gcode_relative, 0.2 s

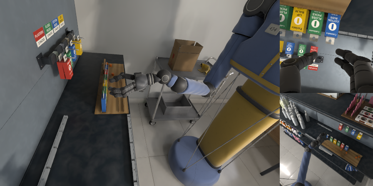R 912 -102 174, 96 -13 -26, 11 99 -10, 54, tips 0 -39 176, 15 38 178, -15 37 178. Base. Camera 974 444 583, -29 -73 -63, -96 25 14

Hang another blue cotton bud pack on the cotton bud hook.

G91 G1 X-3.1 Y7.6 Z-26.4 A0.0 B0.0 C0.0 S54.1
